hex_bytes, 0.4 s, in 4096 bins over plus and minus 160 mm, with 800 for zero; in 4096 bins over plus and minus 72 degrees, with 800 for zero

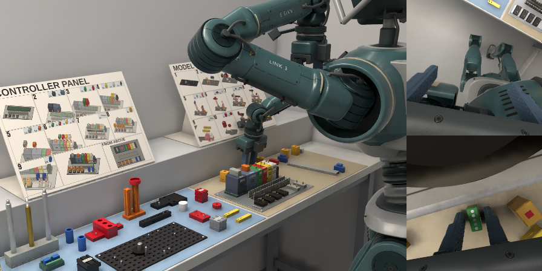R 161 598 1682, -11 99 13, 75 0 66, 31. L 243 221 1140, 0 100 0, 53 0 85, 110. Base. Camera 1416, 0 28 96, 100 0 0

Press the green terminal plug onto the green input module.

7FF801807800800800FF0800800800800800800000800800800
